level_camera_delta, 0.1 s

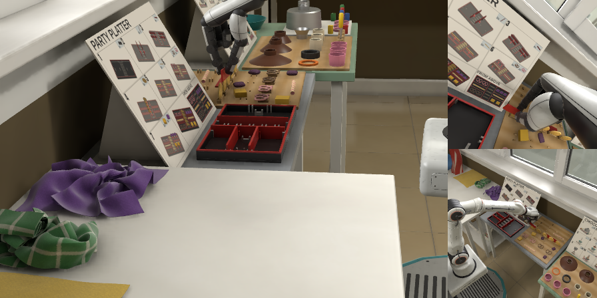R -16 433 1706, -4 100 2, -96 -4 29, 0, tips 21 55 176, 24 74 179, 9 64 89, -15 60 80, -31 59 73. Base. Camera 1266, -1 35 94, 100 4 0

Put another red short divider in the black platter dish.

R519501447499501499500t503511497i501488495m500500500r500500500l501499500 B500500500
